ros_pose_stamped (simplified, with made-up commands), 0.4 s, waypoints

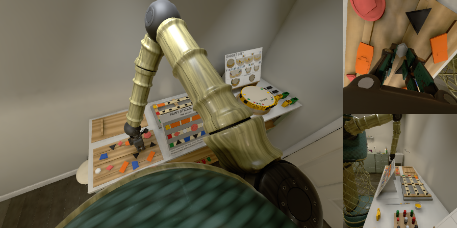R 540 -16 39, 0 1 -100, -100 -4 0, 23. Base. Head -27 50. Camera 120 -35 817, 58 -29 -76, -45 -89 0
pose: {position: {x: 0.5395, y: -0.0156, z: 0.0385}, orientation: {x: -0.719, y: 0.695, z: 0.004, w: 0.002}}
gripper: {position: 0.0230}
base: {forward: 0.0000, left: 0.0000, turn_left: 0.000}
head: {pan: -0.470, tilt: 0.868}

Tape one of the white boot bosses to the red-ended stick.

pose: {position: {x: 0.5706, y: -0.0426, z: 0.0885}, orientation: {x: -0.720, y: 0.694, z: 0.002, w: -0.001}}
gripper: {position: 0.0220}
base: {forward: -0.0003, left: 0.0000, turn_left: 0.000}
head: {pan: -0.467, tilt: 0.869}
